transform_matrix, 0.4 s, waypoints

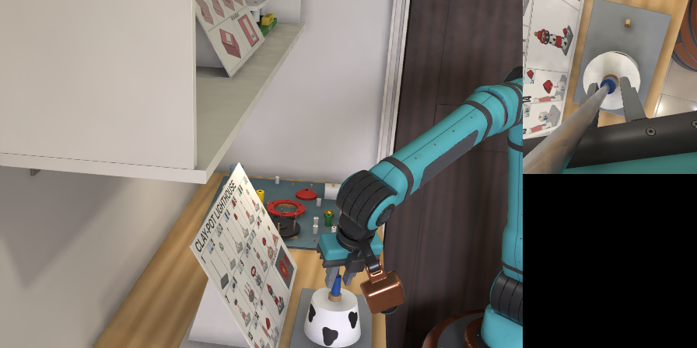R 314 625 901, 29 -23 -93, -64 -77 -1, 27. Camera -151 1630 1557, 51 -78 -37, -83 -55 3
matrix: 0.709 -0.644 0.287 0.314 -0.600 -0.765 -0.233 0.625 0.369 -0.007 -0.929 0.901; gripper: 0.027

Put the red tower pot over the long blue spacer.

matrix: 0.712 -0.641 0.287 0.315 -0.597 -0.768 -0.232 0.626 0.369 -0.006 -0.929 0.938
